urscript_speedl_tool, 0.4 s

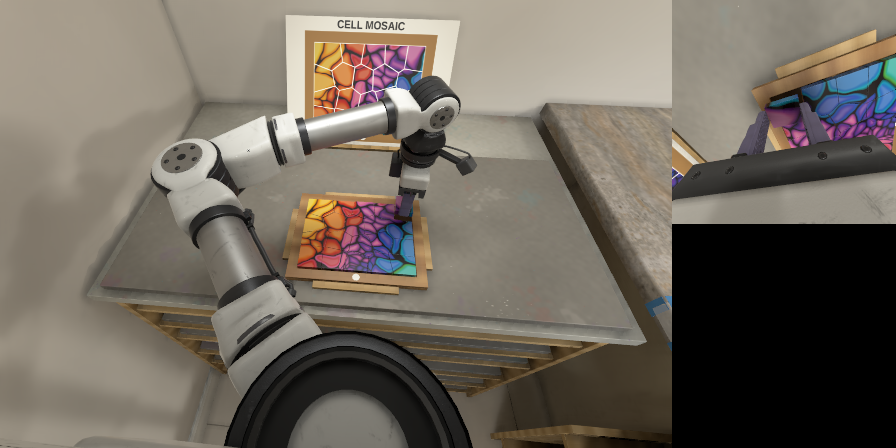R 147 482 423, 0 100 0, -21 0 -98, 44. Base. Head 5 53. Camera 550, 0 80 60, 100 0 0

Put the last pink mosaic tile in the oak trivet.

speedl(in_tool([0.003, 0.009, 0.004, 0.00, 0.00, -0.05]), a=5)
rq_move(166)
set_base([0.000, 0.000, 0.000])
set_head([0.00, 0.00])
